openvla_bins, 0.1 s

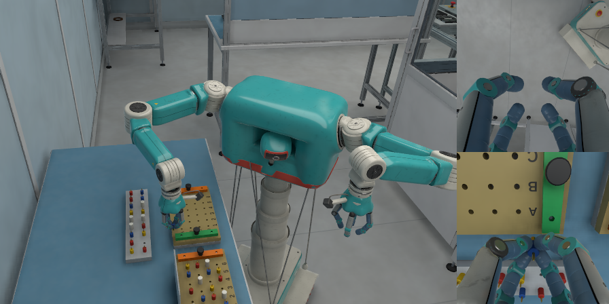R -180 234 1371, -3 83 56, -56 45 -69, 8, tips 0 -10 124, 11 0 123, 0 11 124, -11 0 123. L 329 205 1146, -4 83 56, -89 -28 36, 32, tips 0 22 123, 22 0 123, 0 -23 124, -23 0 123. Base. Camera 1045, 4 -83 -56

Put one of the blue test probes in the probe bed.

145 125 133 128 128 129 0 128 128 128 128 128 128 128 128 128 128 128 128 128 128 128 128 128 128 65 128 128 128 128 128 128 128 128 128 128 128 128 128 128 128
